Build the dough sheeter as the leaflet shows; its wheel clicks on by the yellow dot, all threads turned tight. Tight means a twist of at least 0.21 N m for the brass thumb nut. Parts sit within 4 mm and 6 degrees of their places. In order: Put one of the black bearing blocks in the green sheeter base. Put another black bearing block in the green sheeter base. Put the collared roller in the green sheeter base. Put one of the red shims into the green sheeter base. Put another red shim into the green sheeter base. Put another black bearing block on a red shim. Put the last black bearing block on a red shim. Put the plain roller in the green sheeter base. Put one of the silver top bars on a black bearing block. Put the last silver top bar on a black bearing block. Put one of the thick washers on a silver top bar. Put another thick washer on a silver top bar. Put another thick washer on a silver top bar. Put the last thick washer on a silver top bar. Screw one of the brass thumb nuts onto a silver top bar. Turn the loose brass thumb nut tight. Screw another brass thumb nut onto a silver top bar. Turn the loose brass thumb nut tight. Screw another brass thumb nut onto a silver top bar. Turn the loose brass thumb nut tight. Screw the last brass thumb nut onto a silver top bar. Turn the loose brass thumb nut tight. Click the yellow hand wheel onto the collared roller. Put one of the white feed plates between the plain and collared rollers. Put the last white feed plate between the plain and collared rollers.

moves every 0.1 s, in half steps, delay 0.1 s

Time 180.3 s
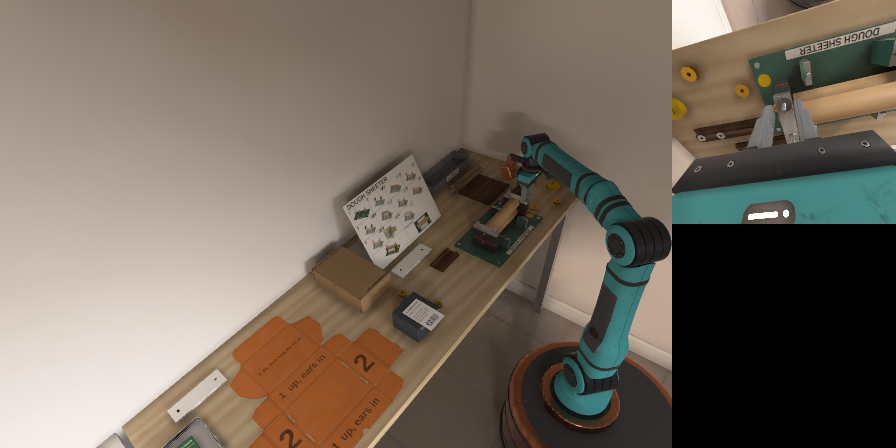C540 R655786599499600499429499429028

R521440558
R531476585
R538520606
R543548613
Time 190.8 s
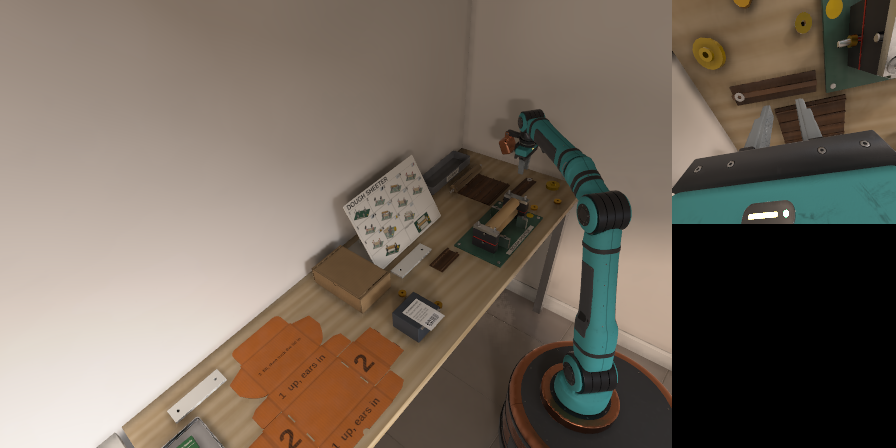C540 R668786644500600499429500429033

R578564581
R558590561
R537596537
R517586517
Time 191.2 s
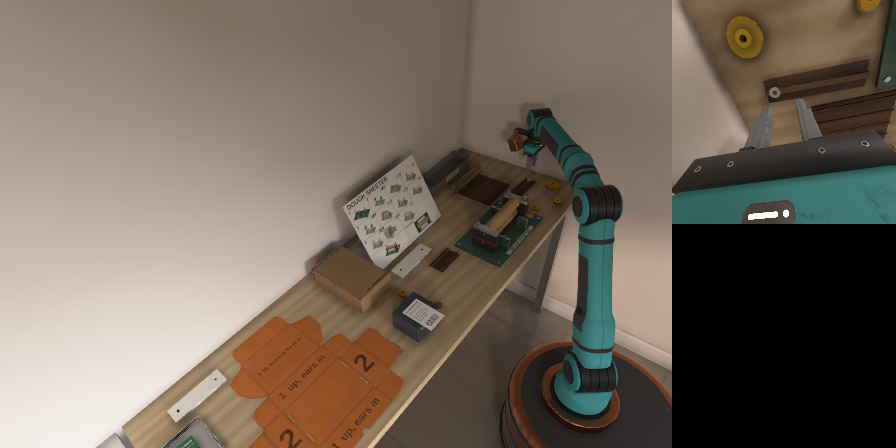C540 R682796659500600499429500429033

R507556504
R501528499
hold
hold
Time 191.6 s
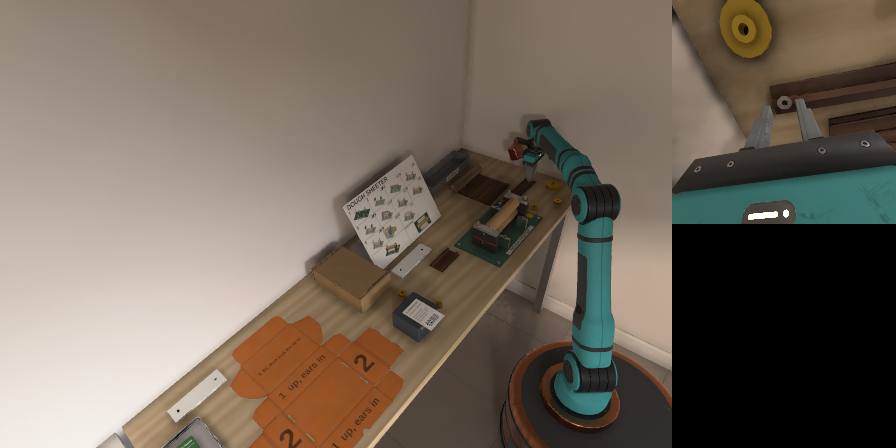C540 R684809661500600500429500429033

hold
R500510497
R499520499
R499526499
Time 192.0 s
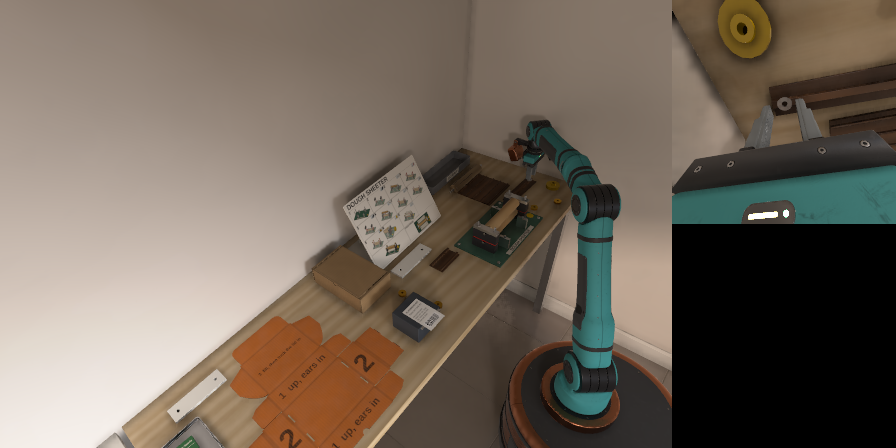C540 R684810661500600500429500429033

R499520499
R500510497
hold
hold
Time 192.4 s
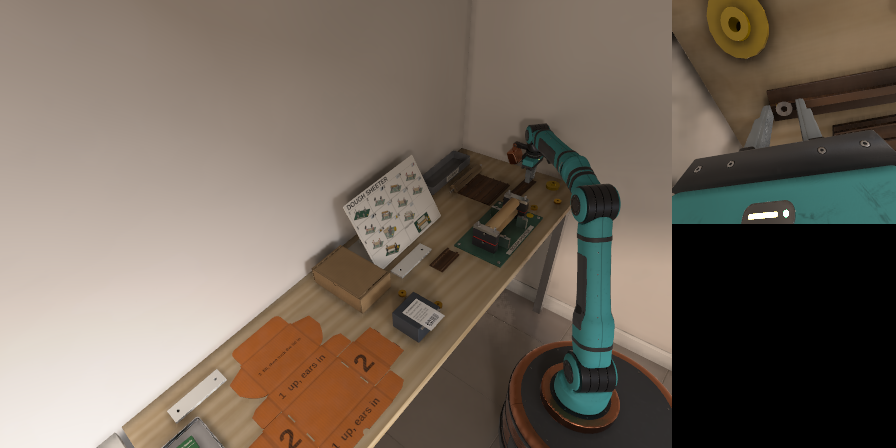C540 R684814661500600500429500429033

R501498496500500500484
hold
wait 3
R501498499501500501496
hold
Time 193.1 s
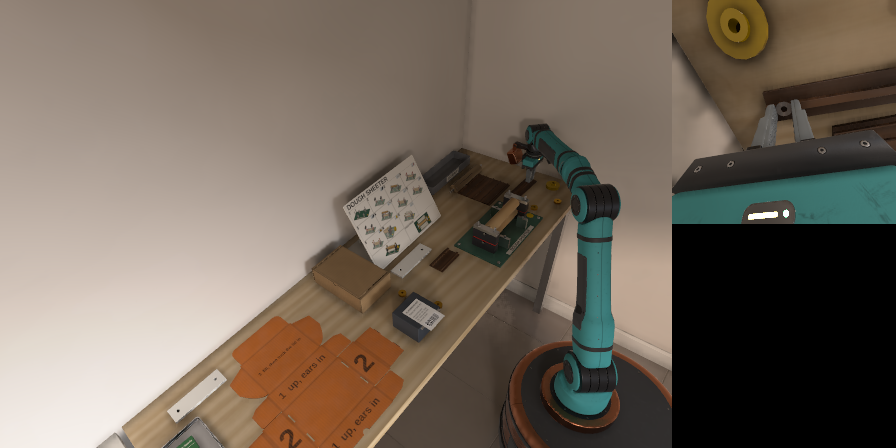C540 R684814661500600500429500429021

hold
hold
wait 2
R500476497
R500452497
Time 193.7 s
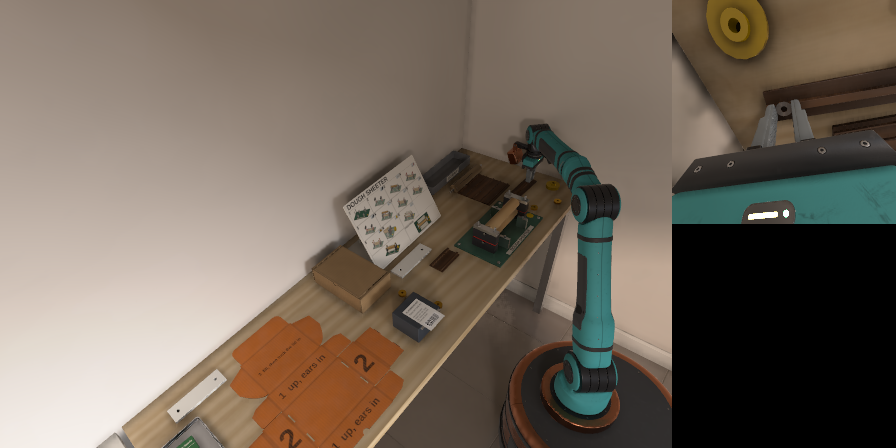C540 R684814661500600500429500429021

R499412496
R496386490
R482374470
R465380445
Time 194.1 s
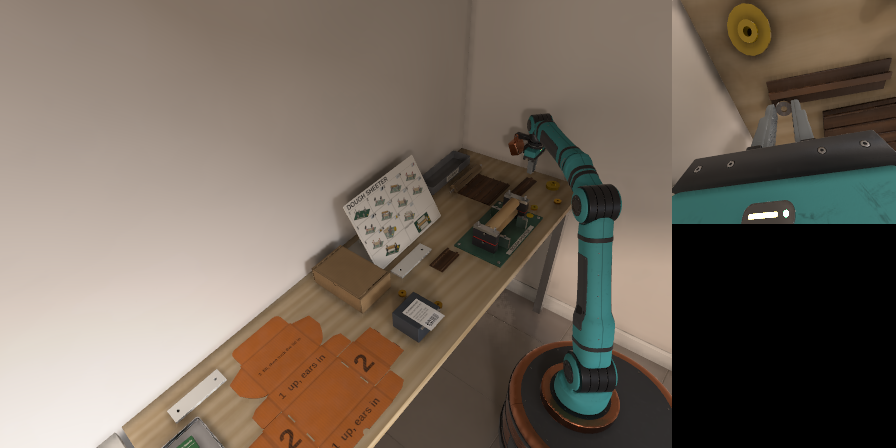C540 R683799661500600500429500429021

R445408417
R432438395
R425468383
R421482378
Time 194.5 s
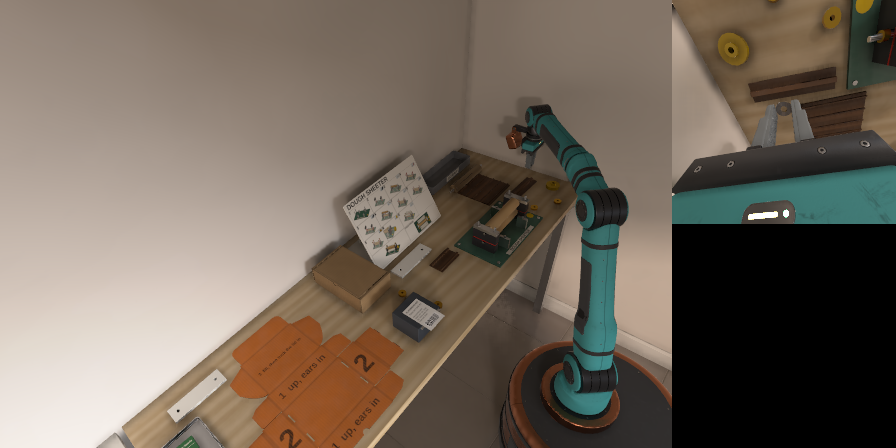C540 R674784646500600501429500429021

R419490377
R418490378
R419490377
R419490377
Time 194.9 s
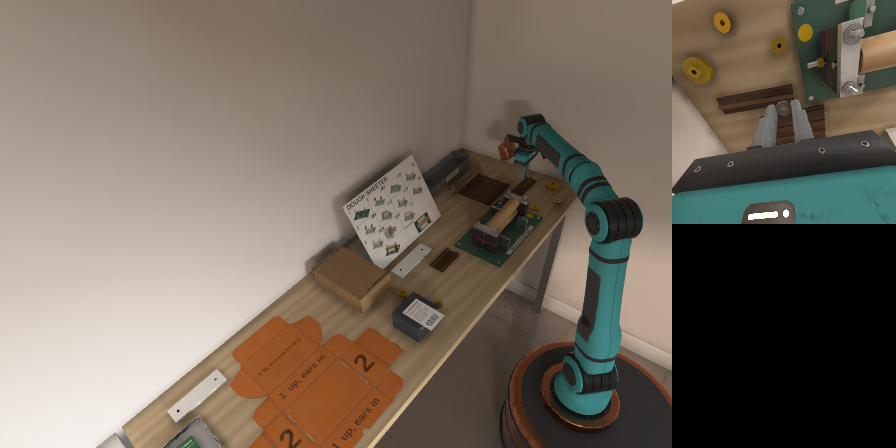C540 R659783625500600501429501429021

R419490377
R419490377
R419490377
R419490377
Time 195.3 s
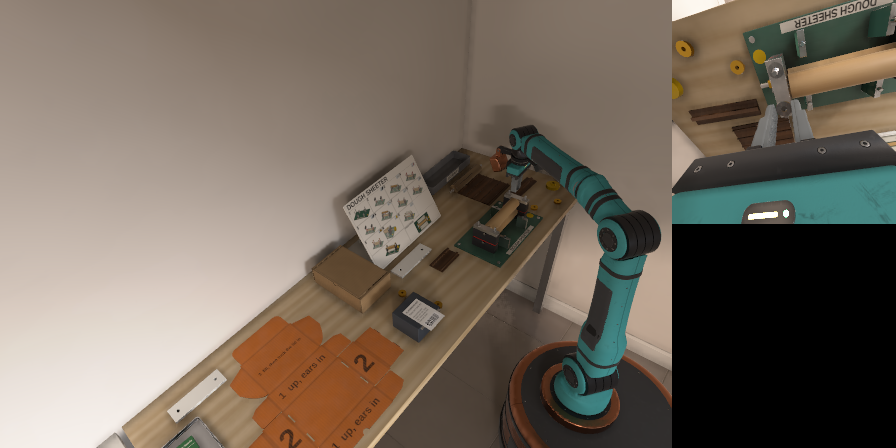C540 R645781604500600501429501429021

R419490377
R419490377
R418492378
R418492378
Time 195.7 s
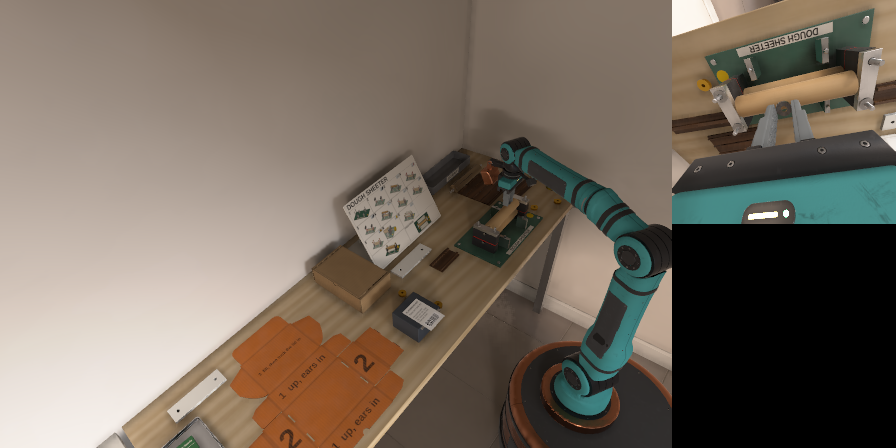C540 R630780583500600501429501429021

R421492381
R426494387
R443506412
R462518442
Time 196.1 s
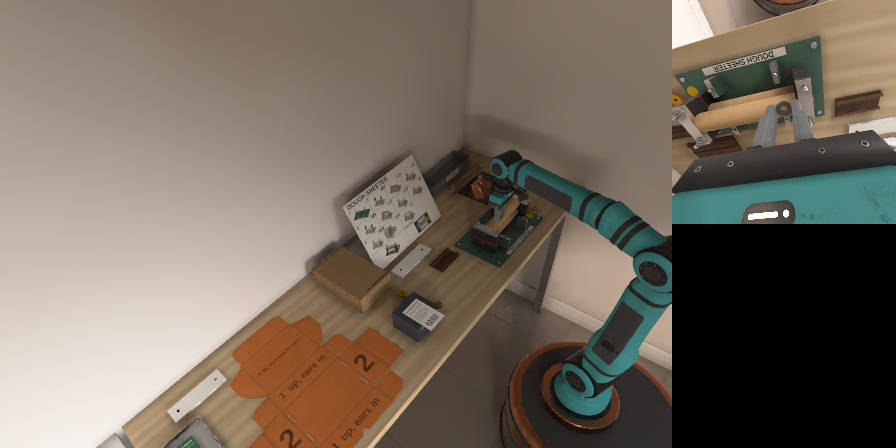C540 R617780562500600501429501429021

R480518472
hold
hold
hold
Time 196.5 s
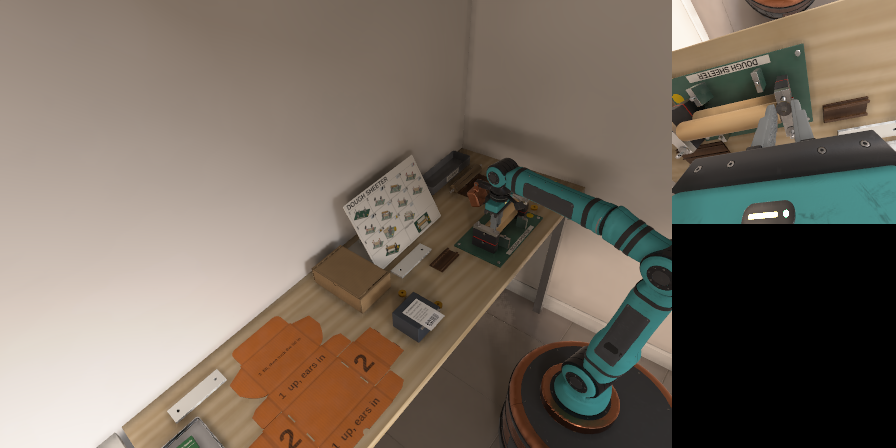C540 R613782557500600500429500429021

hold
hold
R503498500
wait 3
R501506499499500499500
R501516499
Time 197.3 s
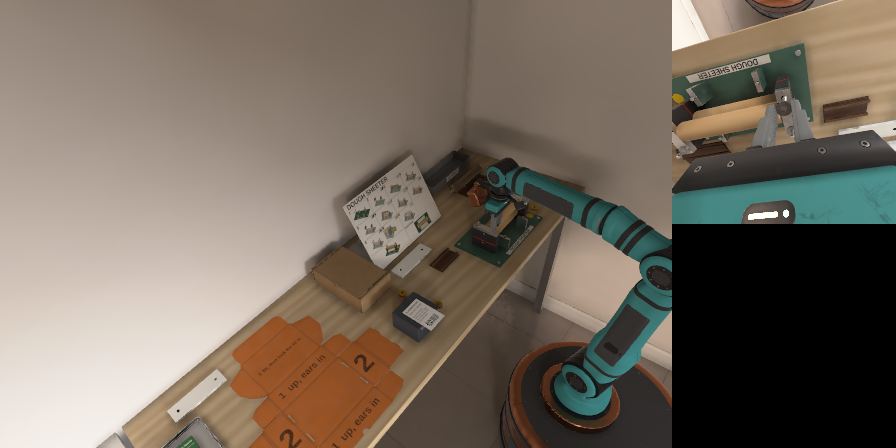C540 R613782558500600500429500429021

R501524499
R501526499
R501528499
R501528499
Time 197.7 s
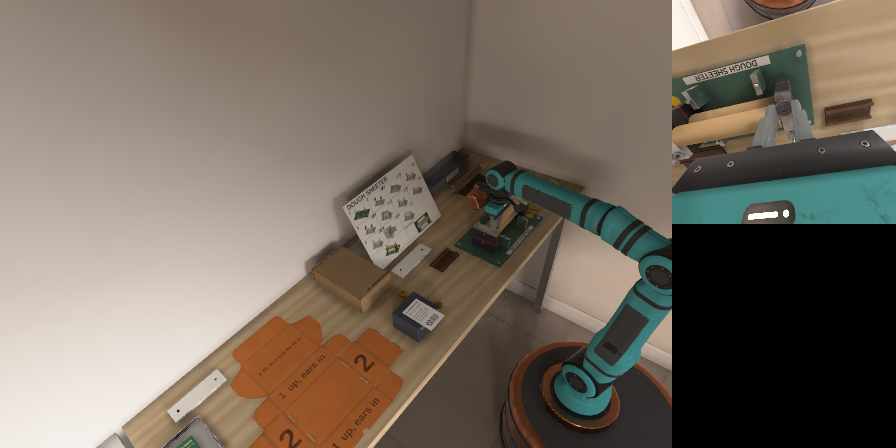C540 R613786558500600500429500429021

R501520499
hold
hold
hold
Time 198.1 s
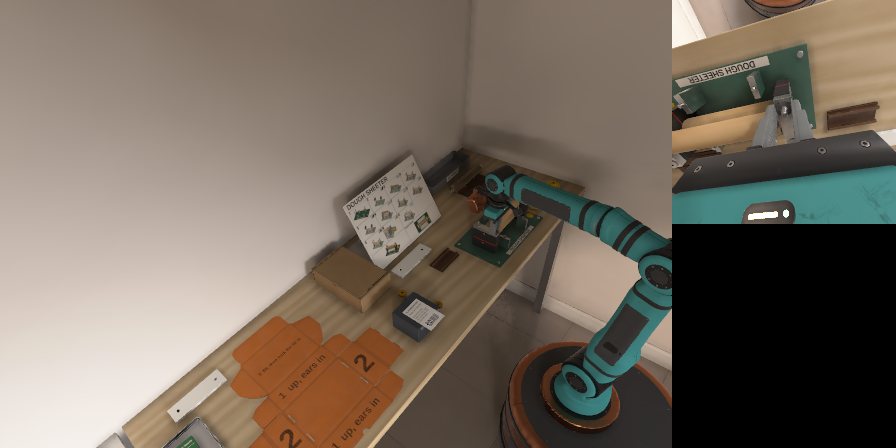C540 R613790558500600499429500429021

R501498499500500500510
R501498499500500500507
hold
hold
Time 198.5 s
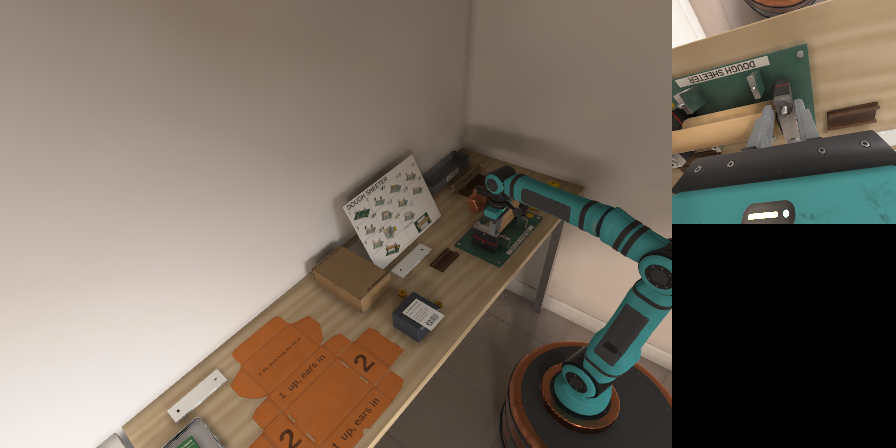C540 R613790558500600499429500429028

R500494497
R500478497
R503456500500498500500
R513426507500496500500
R530410518500492500513
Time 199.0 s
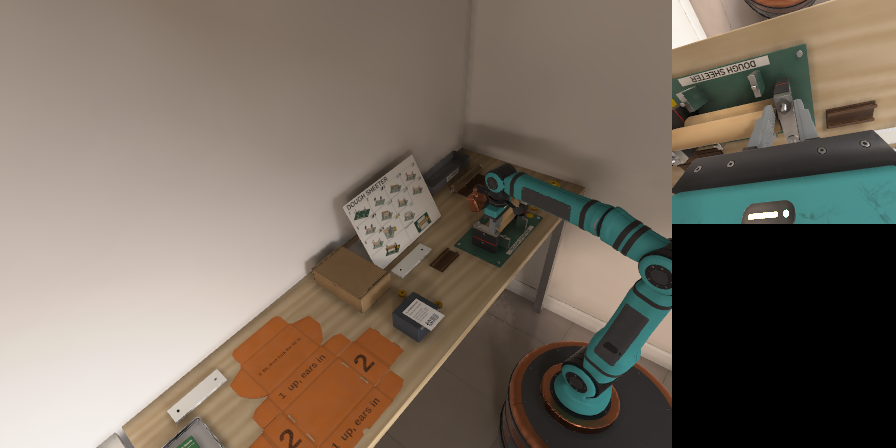C540 R613787558500600499429500429028

R558420539500484500500
R582448557500478500500
R601484570500472500500
R609510576500466500500
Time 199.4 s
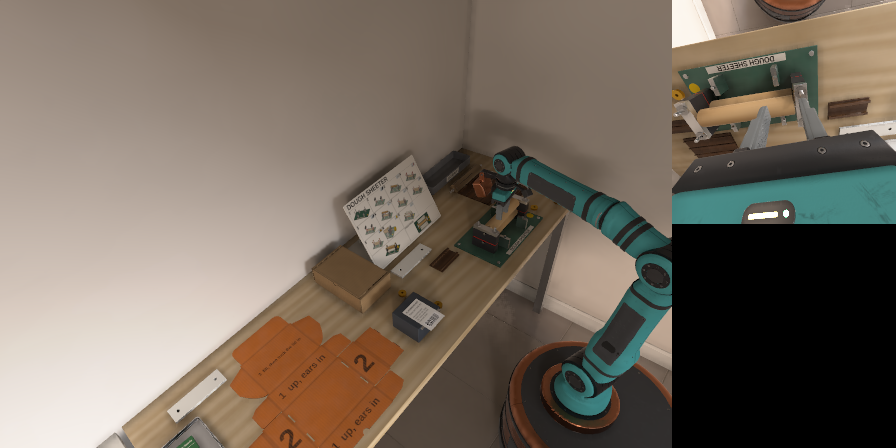C540 R621774564500600499436500424041

R613524577500462500500
R615532578502460499500
R616534579502458499500
R615534577502456499500
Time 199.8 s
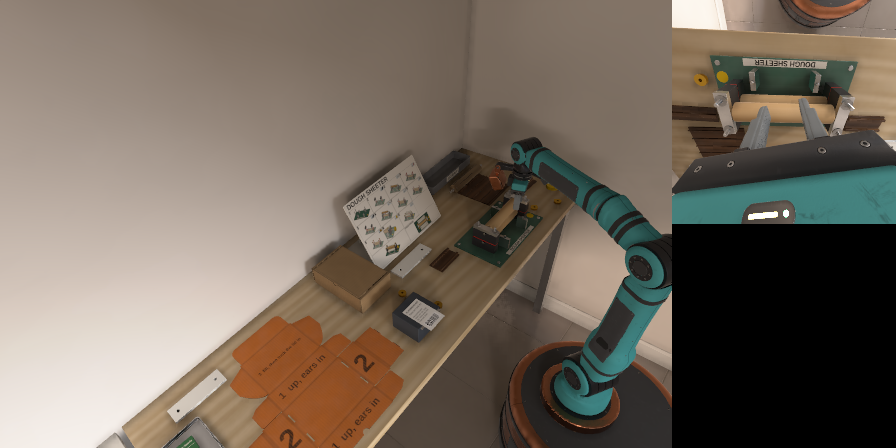C540 R640777577500600499453499412041

R614534578502454499500
R614534577502454499500
R612534578501454498500
R613532578502456498500
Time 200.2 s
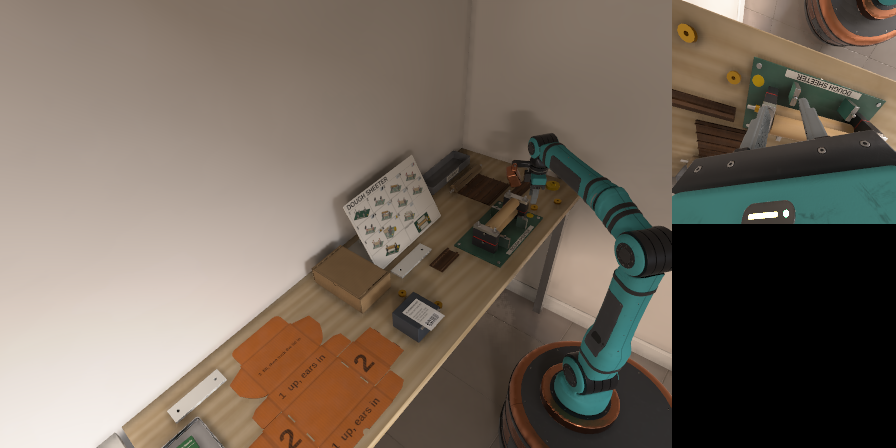C540 R660783591499600499479499402041

R612534579502458498500
R614534578502460500500
R611540577502462500500
R607550573500466498500
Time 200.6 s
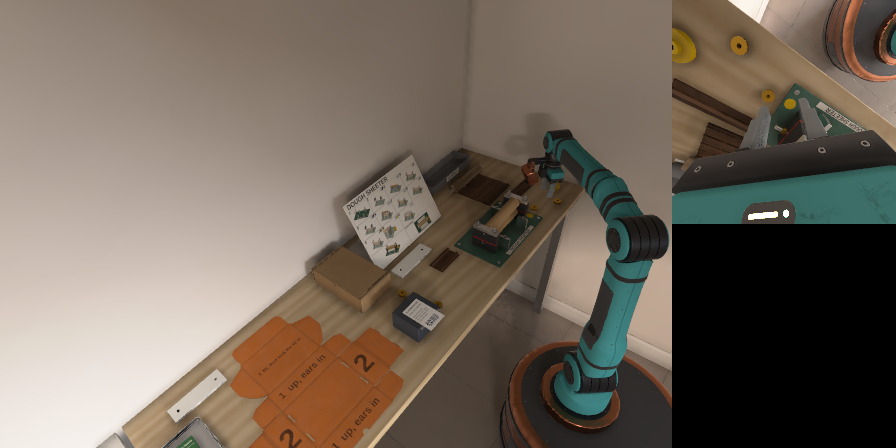C540 R680789606500600500505500400041

R594568564500472498500
R575584550500478498500
R549582530500486498500
R525566514
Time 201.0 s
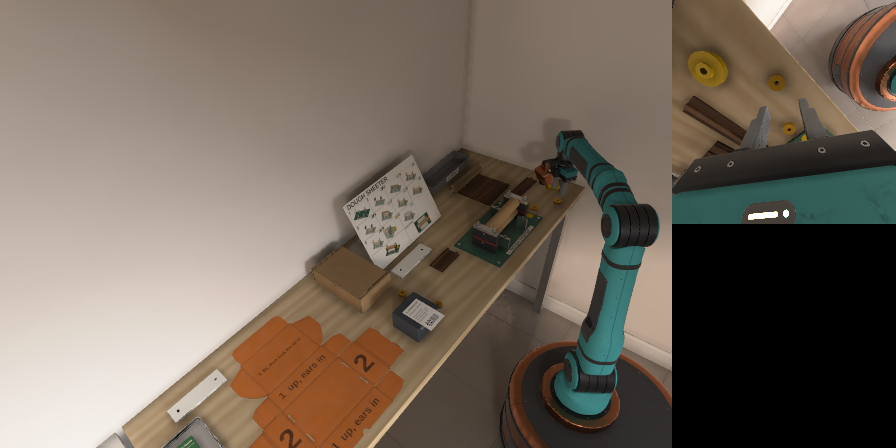C540 R697801618500600500523500403041

R509538504
R502516499
R501502498502500501500
hold
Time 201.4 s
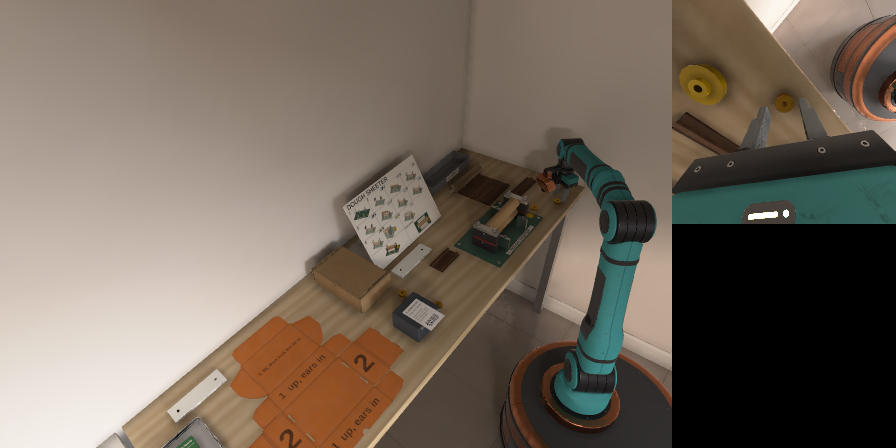C540 R700810620500600500526500403041

hold
R499508498
R499520498
R499530498
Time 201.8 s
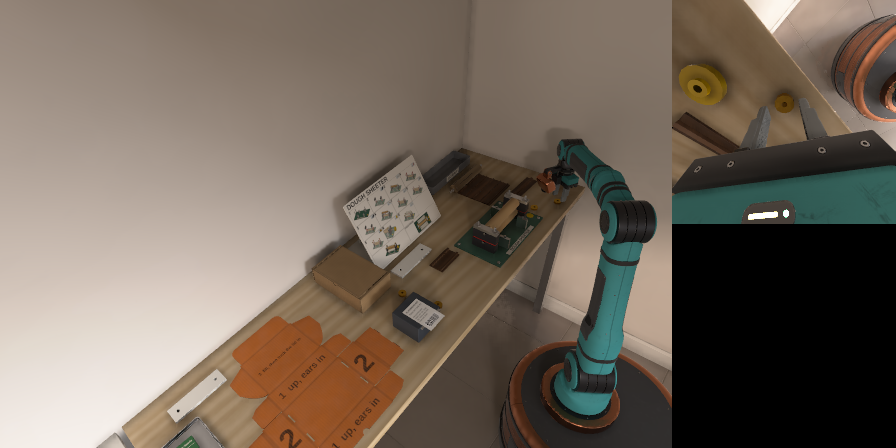C540 R700810620500600500526500403041

R499528498
R501522498
R501514498
hold
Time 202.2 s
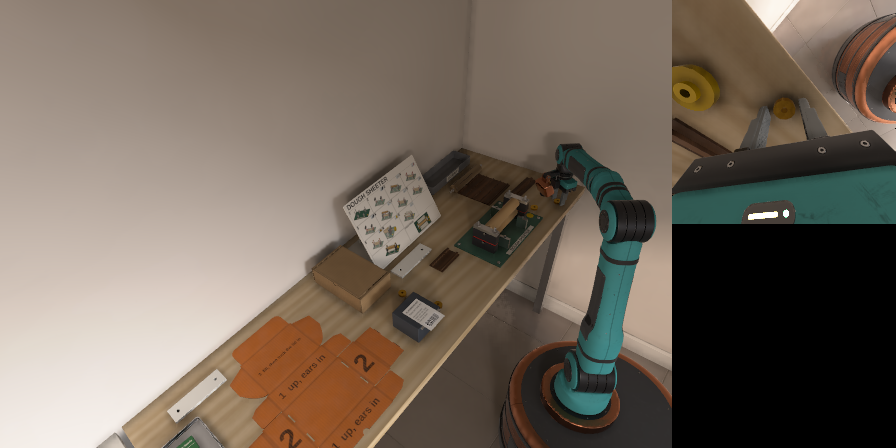C540 R699815620500600500526500403041

R501502498
hold
R501498498500500500482
hold
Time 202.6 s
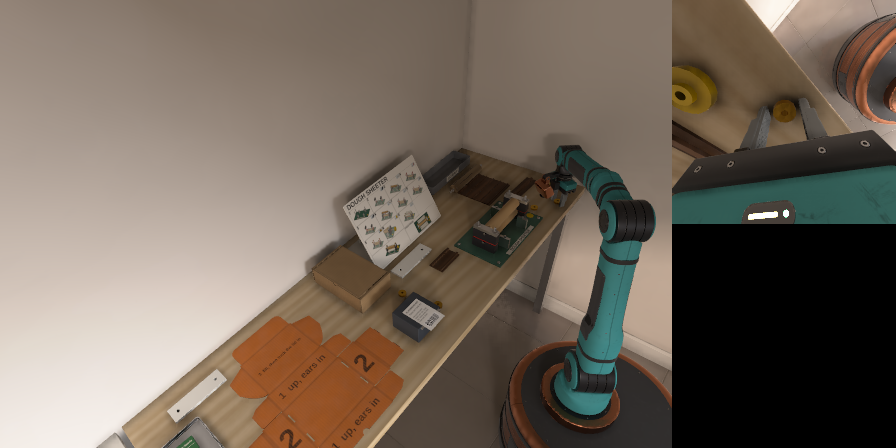C540 R699817620500600500526500403041

hold
hold
hold
R501496496500500500493
R501496496500500500504
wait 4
R501478498
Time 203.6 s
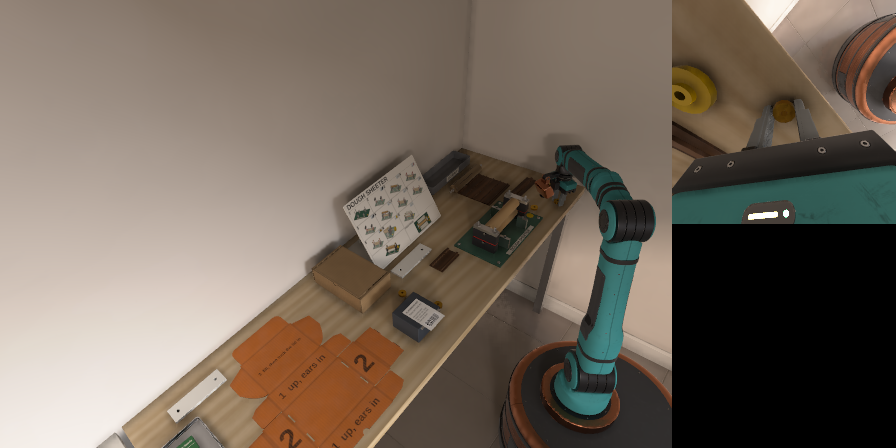C540 R699817620500600500526500403029

R495458497500498500500
R476430487500484500500
R451414474500466500500
R425408463500444500500
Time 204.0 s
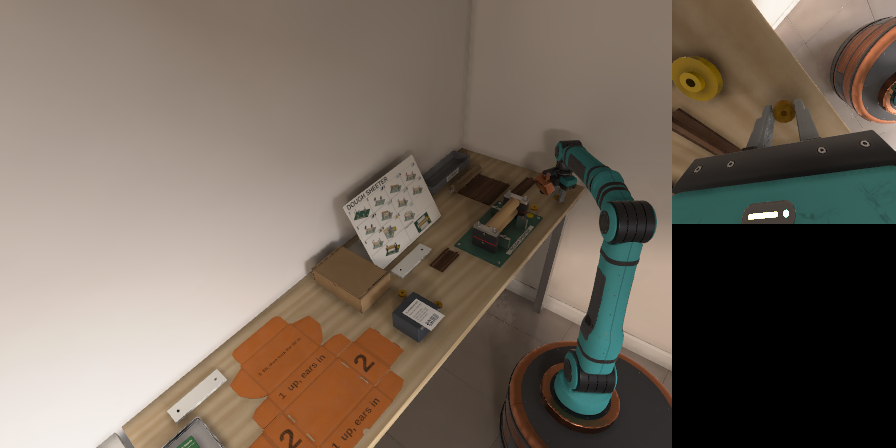C540 R697809619500600500531500405029

R408416454500428500500
R399424451500416500500
R395428449499410502500
R395430448499408502500
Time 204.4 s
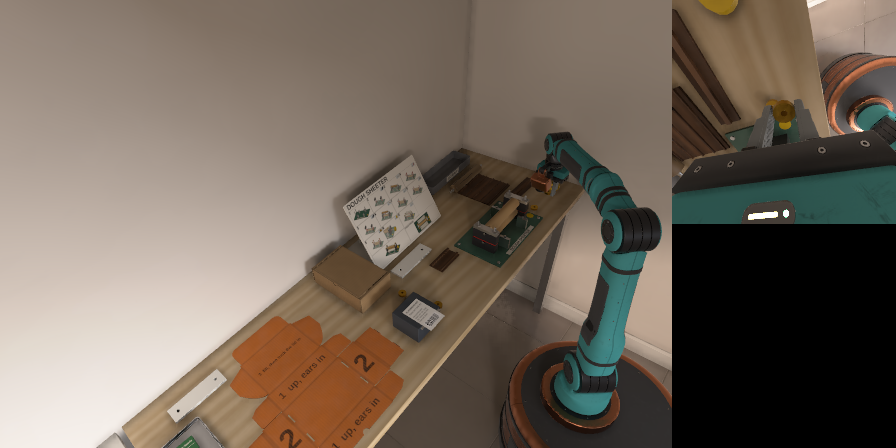C540 R681795611501600500569500427029

R395432448499412501500
R400436450500424500500
R409446457501440502500
R433470467501460502500
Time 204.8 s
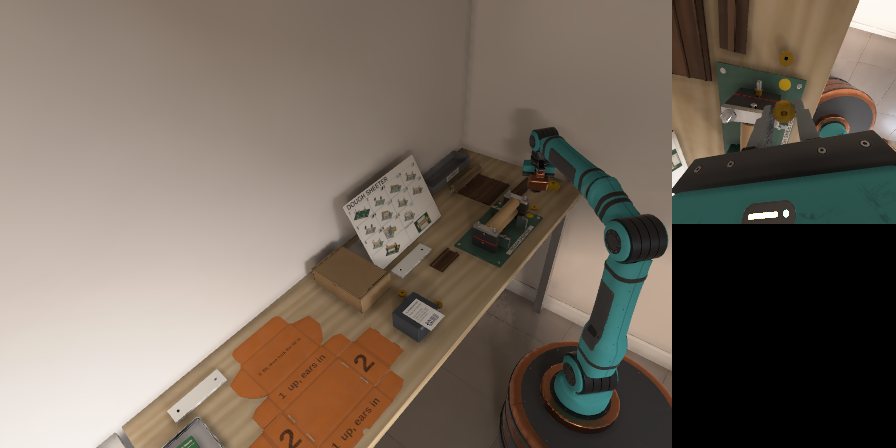C540 R663783603501600500595499470029

R457494478501478502500
R481506488
hold
hold
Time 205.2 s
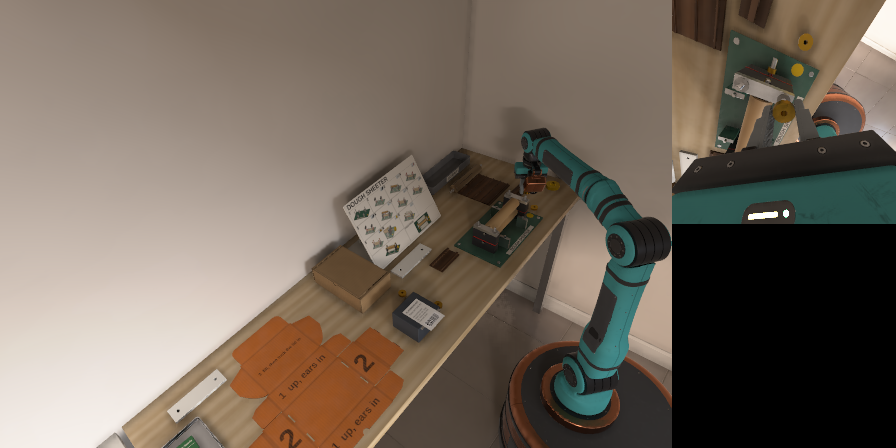C540 R655782600500600500599500484029

R502496498500500500500
hold
R500498498
R499506496
R499514496
R499518496
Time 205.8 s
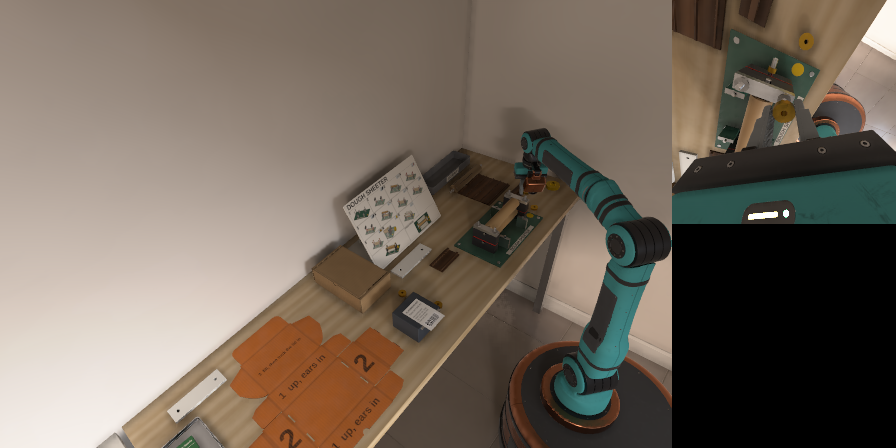C540 R655783599500600500599500484029

R502518498
R502518498498500500500
R502516498
R500512498
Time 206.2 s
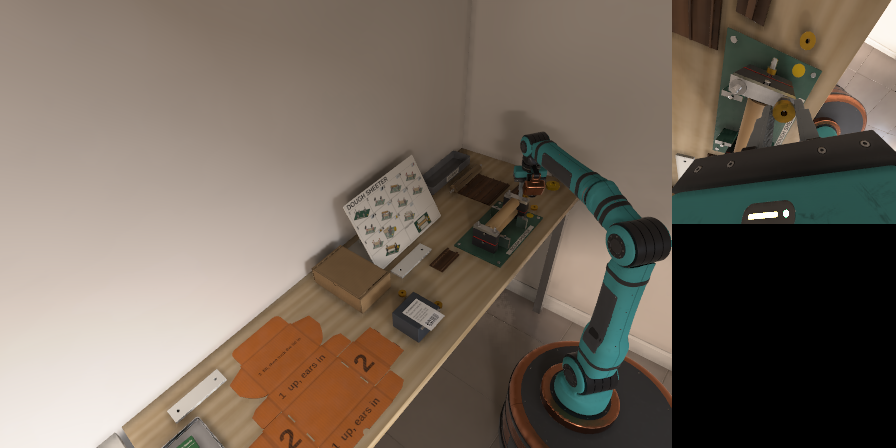C540 R655786599500600500599500484029

R500506498
R502502498
R502500498
hold
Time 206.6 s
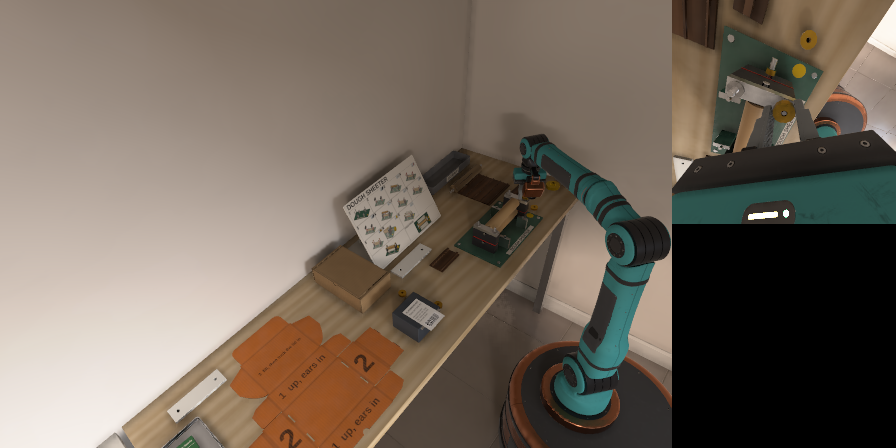C540 R655788599500600499599500484029

hold
R502498498502544500500
R502498498502590500500
R502498498502624500500
R501498497500632500500
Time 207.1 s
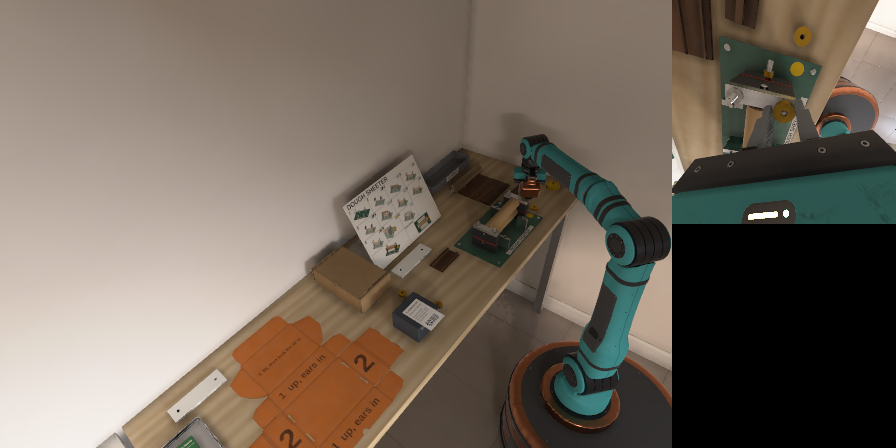C540 R655788599500600500593500462029

R501498497500632500500
R500498497500632500500
R501498498500632500500
R500498500500634500500
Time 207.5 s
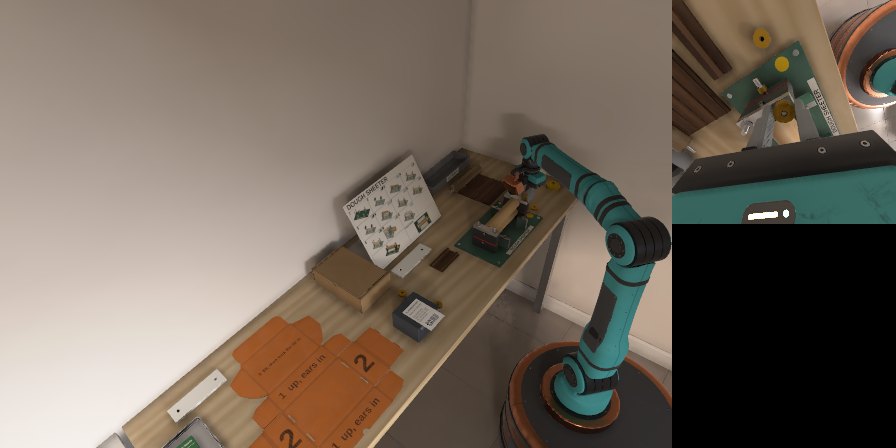C540 R655788599500600500537500407029

R500498500500634500500
R500498500500634500500
R500498500502632500500
R500498500502632499500
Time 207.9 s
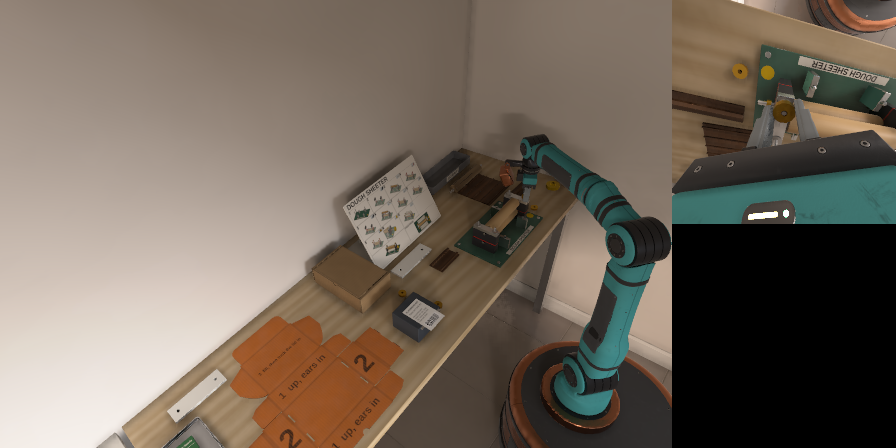C540 R655788599500600499458499409029

R500498500502634499500
R500498500501634499500
R500498500503634499500
R500498500503632499500
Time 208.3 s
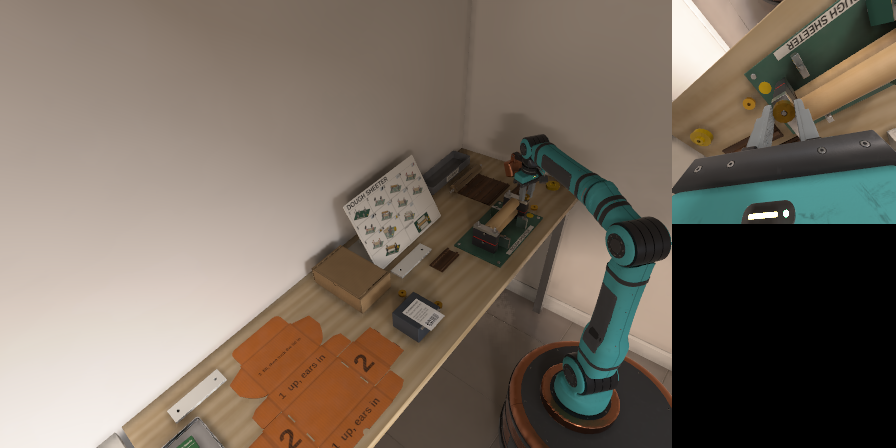C540 R655788599500600499405500468029

R502498500502632498500
R502498500500634498500
R502498501500634500500
R503498501500634500500
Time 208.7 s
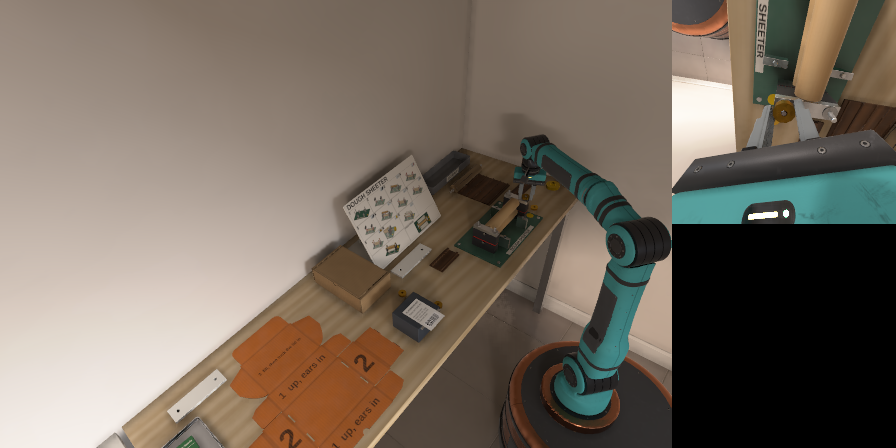C540 R655788599500600500412500547029

R503498500500632497500
R503498500500632497500
R503498499501632498500
R502498501500634500500
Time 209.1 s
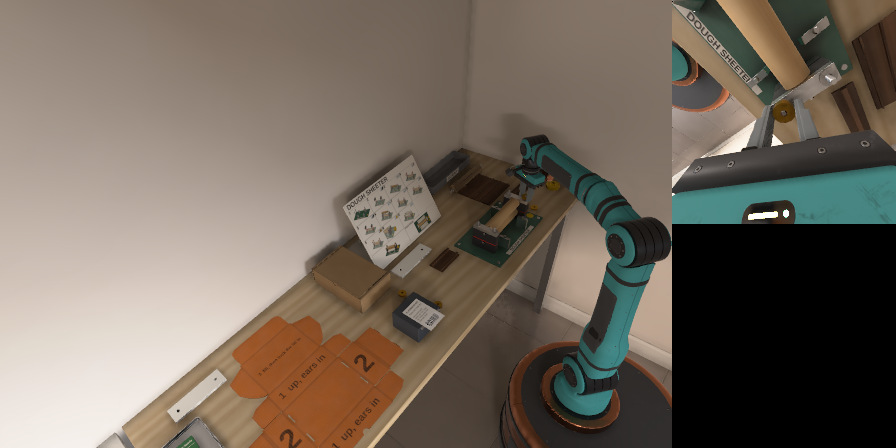C540 R655789599500600500473500596029

R502498500500634500500
R502498500500634498500
R502498499499614498500
R502498499500586500510
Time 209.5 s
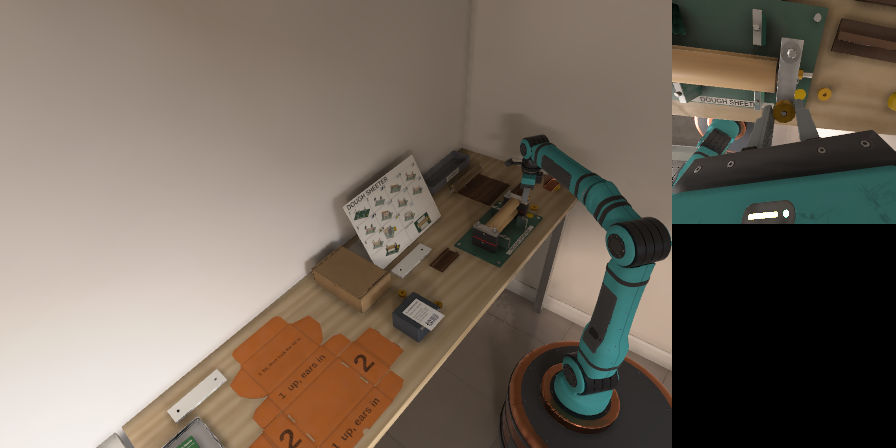C540 R655789599500600500551500586029

R502498499500522500505
R501498499500452500500
R501498498500398500500
R501498499501372501500
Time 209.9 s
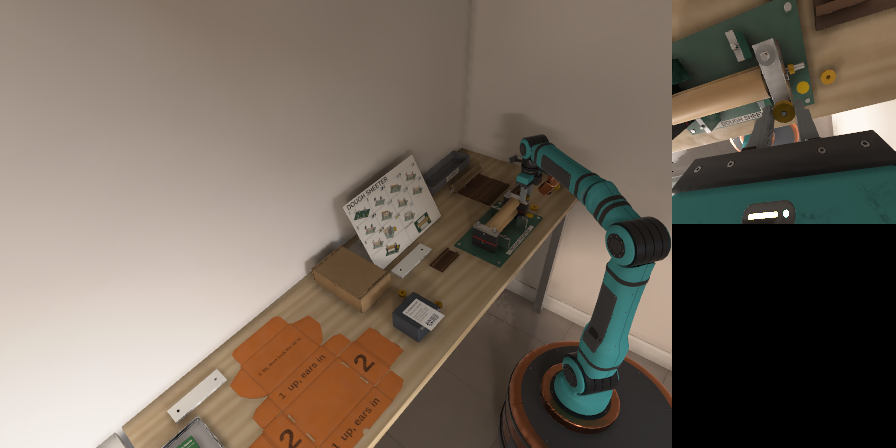C540 R655789599500600500571500571029

R502498499501366502500
R501498497500364500500
R501498496500366500500
R502498496502366500500
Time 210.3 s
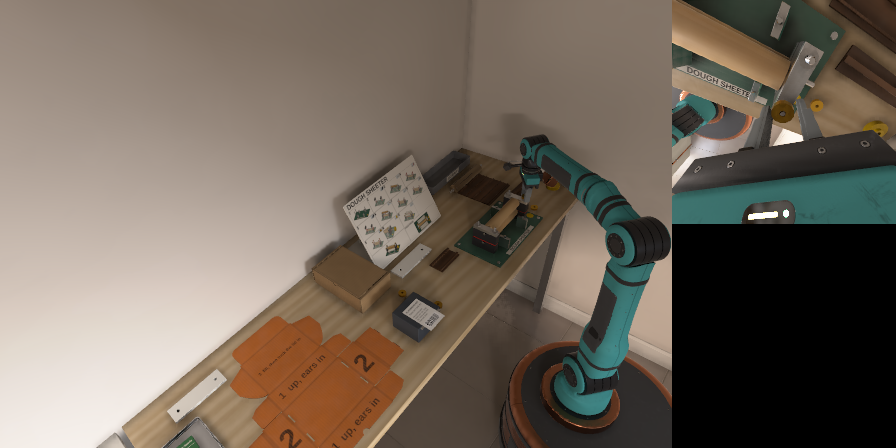C540 R655789600500600500500500600034

R501498496502368500500
R502496496502368501500
R500496497500368500500
R501496499500366500500
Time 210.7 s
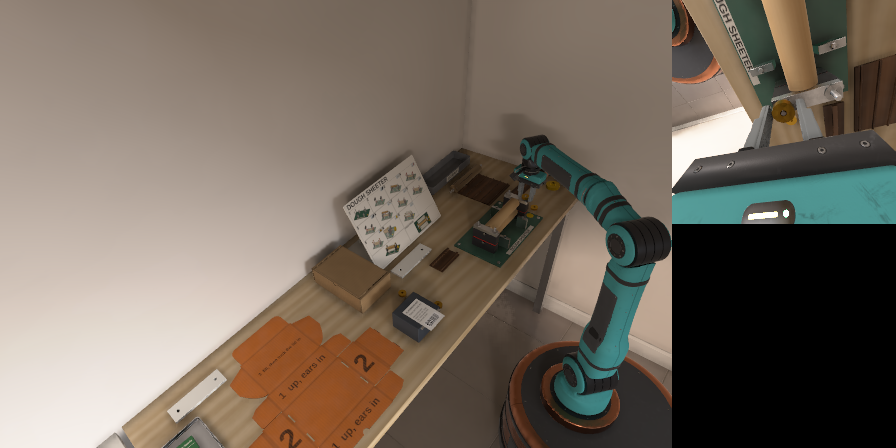C540 R655789599500600500428500569034

R501498497500366500500
R501498497500366500500
R501498496500368502500
R502496498500368502500
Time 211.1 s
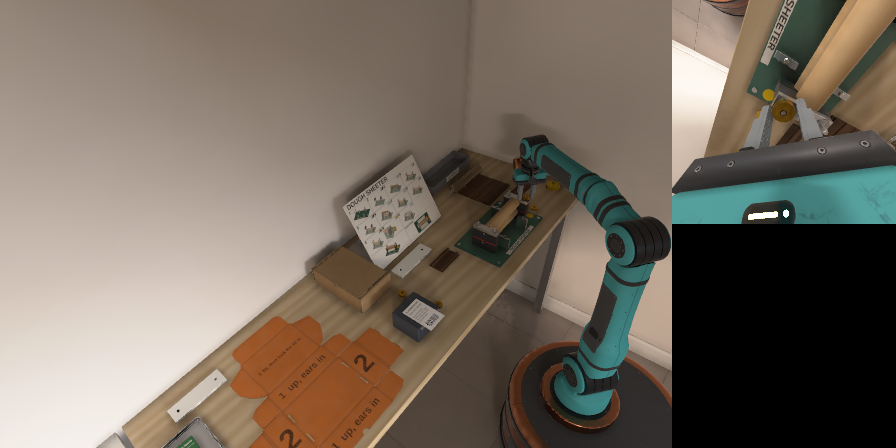C540 R655789599500600500400500494034

R501496498499368502500
R501496498500366500500
R500498497502366501500
R502498496501368502500
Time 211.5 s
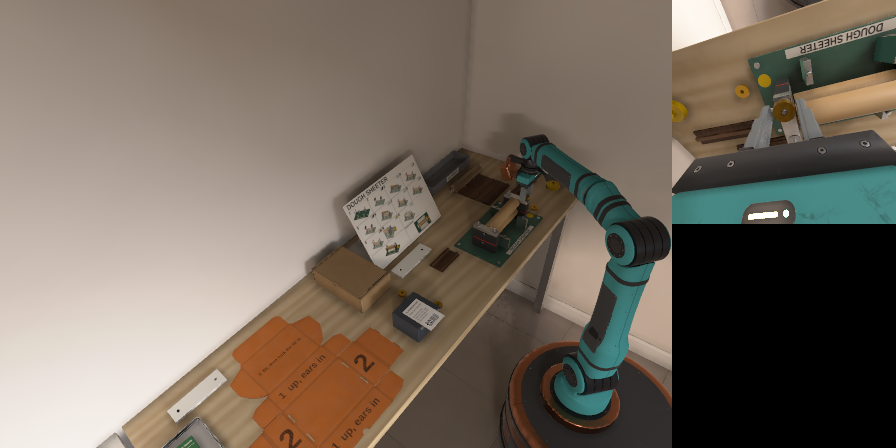C540 R655789599500600499435500424034

R503498496500368500500
R501498497500368500500
R500498498500366500500
R500496498500366500500
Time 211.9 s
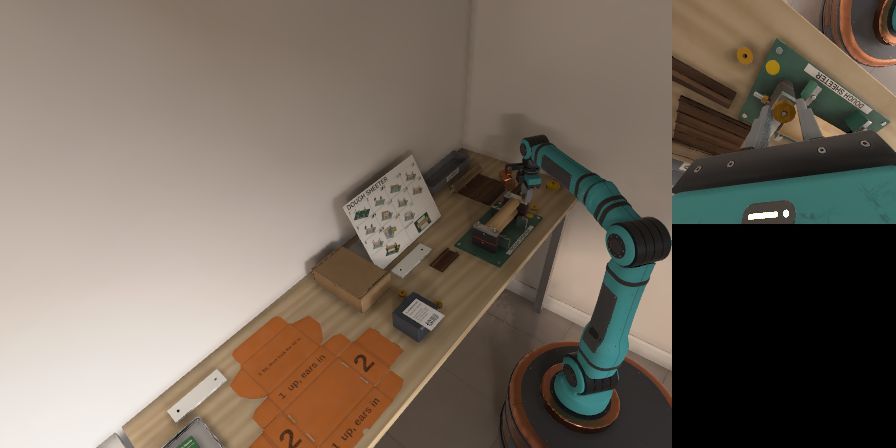C540 R655789599500600500510500401034

R501496498500366500500
R501496498500368500500
R501498498500376500500
R502498496500402500500
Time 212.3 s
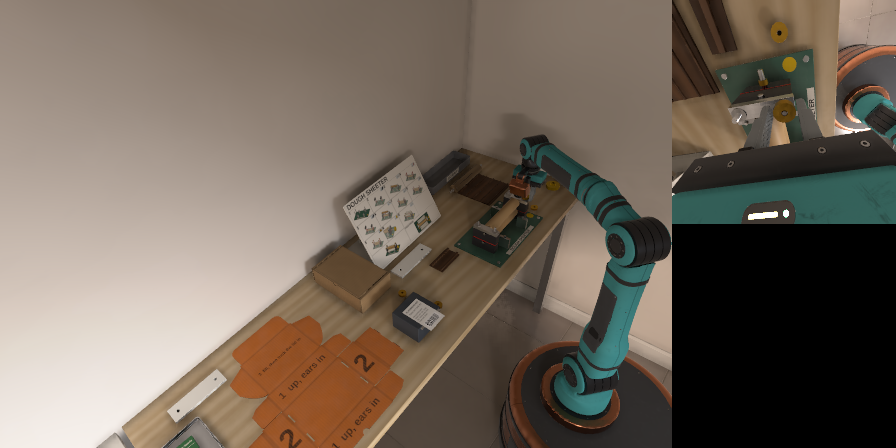C540 R655789599500600500580500439034

R501498497500434500500
R501498497500466500500
hold
hold
